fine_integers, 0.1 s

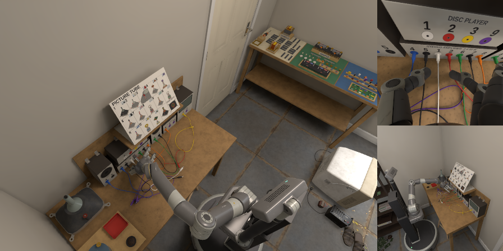R 725 239 102, 67 -11 -74, -5 -99 10, 41, tips 0 -34 171, 30 125 157, 0 31 167, -30 122 159. Camera 117 593 1460, 33 -49 -81, -77 -63 7
72527,23867,10169,28251,-155,10855,4107,0,-3358,17087,3034,12474,15700,0,3078,16747,-3034,12241,15908

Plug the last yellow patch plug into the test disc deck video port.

71764,20719,10948,28225,-100,10699,4158,0,-3358,15787,3034,12467,15709,0,2779,16047,-3034,12496,15658
